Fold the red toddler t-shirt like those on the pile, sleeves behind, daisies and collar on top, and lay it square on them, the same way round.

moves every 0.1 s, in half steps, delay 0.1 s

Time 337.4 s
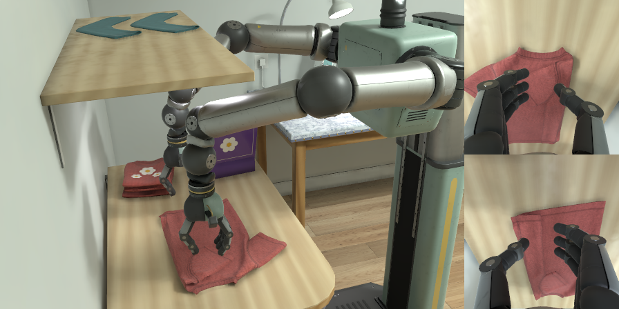C525 R455669551499600500597501523040t500470645i523528647m500528646r477528646e498569605 L475668480500600499402500478041t500530645i523471647m500471646r477472646e538569454

R551494518 L570490536e519494473
R547494516 L565492532e517492479
R542494514 L558494527
R532494511 L545494522
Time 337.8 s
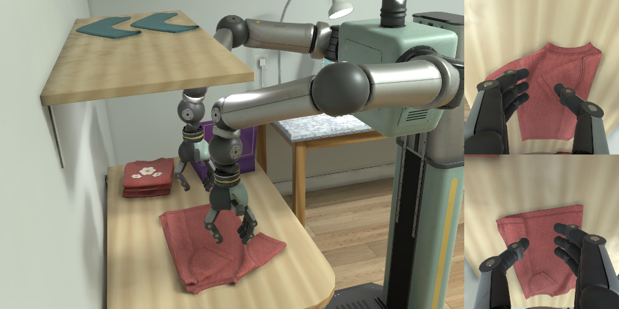C525 R466668554499600500597501523040t500470645i523528647m500528646r477528646e498566614 L490667487500600499402500478041t500530645i523471647m500471646r477472646e544566447

R522496509 L532494517
R513498505501500498500 L517498511
hold
hold
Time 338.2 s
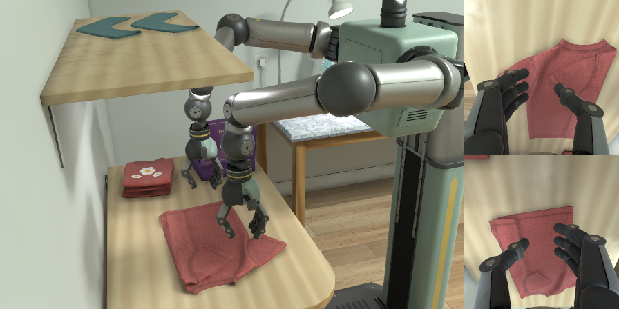C525 R470667556500600500597500522040t500470645i523528647m500528646r477528646e498566618 L495666490500600499402500478041t500530645i523471647m500471646r477472646e545566445

hold
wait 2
R504498501
L500496500
hold
